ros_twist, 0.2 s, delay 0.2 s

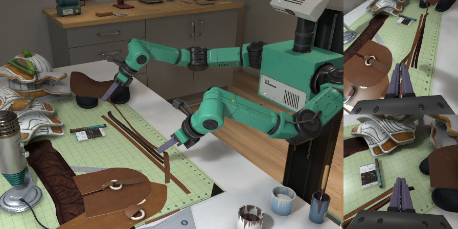R 675 -414 847, 55 -32 -77, -50 -86 0, 1. L 660 38 845, 31 -65 -70, -90 -44 0, 4. Camera 1110 874 1434, -45 -77 -45, -87 50 0

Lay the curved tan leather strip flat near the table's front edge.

right_twist: {linear: {x: -0.206, y: 0.037, z: 0.059}, angular: {x: 0.01, y: 0.01, z: -0.27}}
right_gripper: {position: 0.000}
left_twist: {linear: {x: -0.219, y: 0.034, z: 0.059}, angular: {x: 0.10, y: 0.04, z: -0.32}}
left_gripper: {position: 0.000}
